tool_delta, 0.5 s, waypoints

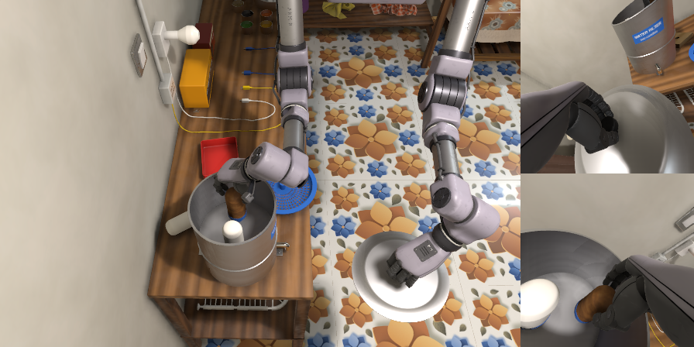R -106 929 592, 0 100 0, -86 0 51, 52, tips 15 13 124, 23 80 126, 5 80 125, -11 40 66, -27 38 59. L 306 947 389, 0 100 0, 93 0 37, 25, tips 15 -26 124, 22 -65 125, 5 -67 125, -12 -59 122, -31 -60 109. Base. Camera 1923, -3 81 58, 100 4 0

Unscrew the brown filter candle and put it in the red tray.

R499499501500500429478t503535491i499481497m500482495r500500497l500500498 L500500499500500500485t503472490i500512496m500514494r500500500l500500500 B500500500
